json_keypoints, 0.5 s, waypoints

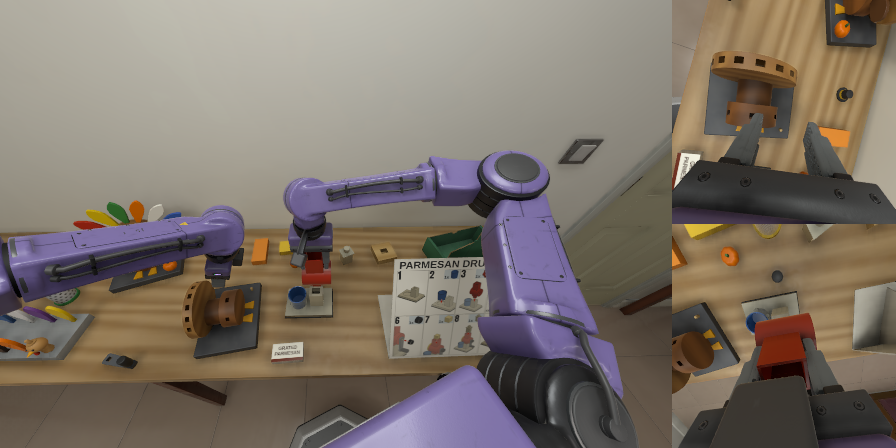R 457 -109 1071, 0 -1 -100, -37 -93 1, 48. L 534 120 1052, 28 30 -91, 94 -27 20, 52. Base. Camera 125 -30 1547, 65 -27 -71, -38 -92 0
{"right": {"points": [456.3, -108.1, 1190.9, 469.1, -77.3, 1070.7, 444.1, -140.7, 1071.1]}, "left": {"points": [499.9, 83.8, 1160.9, 568.0, 110.4, 1059.0, 499.8, 130.0, 1044.4]}, "base": [0.0, 0.0, 0.000]}

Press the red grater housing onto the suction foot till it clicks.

{"right": {"points": [455.4, -102.3, 1182.1, 467.0, -74.9, 1062.1, 445.0, -130.3, 1062.1]}, "left": {"points": [491.0, 214.9, 1152.5, 558.3, 253.6, 1054.1, 496.6, 291.7, 1053.6]}, "base": [0.1, 0.0, 0.000]}
